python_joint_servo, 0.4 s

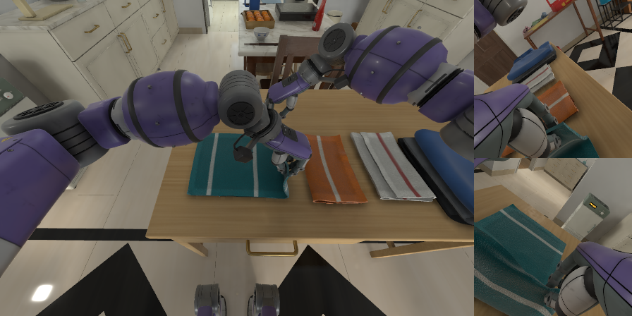R joints 111 38 -79 73 110 -71 -60, 583 -127 862, 0 -3 -100, 2 100 -3, 0, tips 17 45 121, 22 59 125, 4 58 125, -13 53 121. L joints 104 21 -80 112 77 -59 -3, 393 -119 866, 0 -5 -100, 0 100 -5, 0, tips 15 -45 122, 22 -58 126, 4 -55 125, -12 -50 122. Torso joints 344. Base. Head 0 54. Camera 182 0 1213, 58 0 -81, 0 -100 0
right.servo_j([1.936, 0.662, -1.385, 1.266, 1.925, -1.245, -1.042])
right.gripper.move(0.000)
right.move_thumb(0.017, 0.045, 0.121)
right.move_index(0.022, 0.059, 0.125)
right.move_middle(0.004, 0.058, 0.125)
right.move_ring(-0.013, 0.053, 0.121)
left.servo_j([1.808, 0.373, -1.391, 1.951, 1.336, -1.037, -0.047])
left.gripper.move(0.000)
left.move_thumb(0.015, -0.045, 0.122)
left.move_index(0.022, -0.058, 0.126)
left.move_middle(0.004, -0.055, 0.125)
left.move_ring(-0.012, -0.050, 0.122)
torso.move(0.344)
base.move(0.000, 0.000, 0.000)
head.move(0.000, 0.951)

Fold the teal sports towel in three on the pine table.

right.servo_j([1.979, 0.510, -1.488, 1.242, 1.756, -1.251, -0.877])
right.move_thumb(0.021, 0.077, 0.101)
right.move_index(0.019, 0.034, 0.114)
right.move_middle(0.004, 0.047, 0.119)
right.move_ring(-0.013, 0.053, 0.122)
left.servo_j([1.634, 0.596, -1.345, 2.030, 1.388, -0.824, -0.282])
left.move_thumb(0.021, -0.078, 0.101)
left.move_index(0.019, -0.032, 0.113)
left.move_middle(0.005, -0.044, 0.119)
left.move_ring(-0.012, -0.051, 0.122)
